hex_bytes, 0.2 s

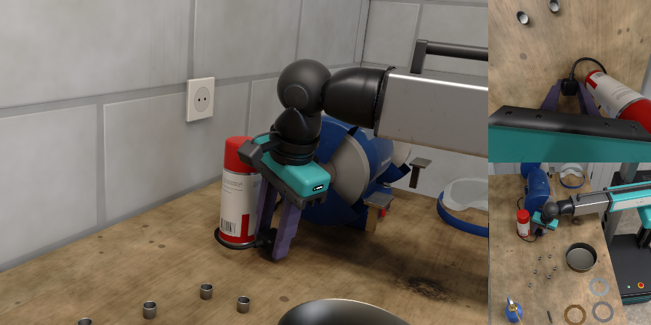R 69 346 680, -6 96 27, -56 -25 79, 40. Camera 376, 2 31 95, 100 -7 0

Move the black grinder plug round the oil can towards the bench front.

7FC80881180080080092A
